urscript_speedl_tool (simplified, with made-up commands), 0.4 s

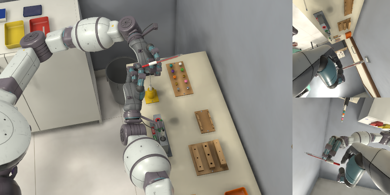R -63 1084 934, 21 -88 42, -33 34 88, 6, tips 24 39 133, 27 76 135, 9 54 93. L 7 1089 954, 37 -61 -70, -9 -78 62, 0, tips 24 -44 133, 28 -68 136, 9 -55 81. Base. Camera 2241, -3 81 59, 100 3 0

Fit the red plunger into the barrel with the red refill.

right: speedl(in_tool([0.010, 0.002, -0.001, 0.21, 0.23, 0.09]), a=5)
right: rq_move(244)
right: set_thumb([0.000, 0.000, 0.000])
right: set_index([0.000, 0.000, 0.000])
right: set_middle([0.000, 0.000, 0.000])
left: speedl(in_tool([0.000, 0.000, 0.000, 0.00, 0.00, 0.00]), a=5)
left: rq_move(255)
left: set_thumb([0.003, -0.001, 0.000])
left: set_index([0.000, 0.000, 0.000])
left: set_middle([0.000, 0.000, 0.000])
set_base([0.000, 0.000, 0.000])
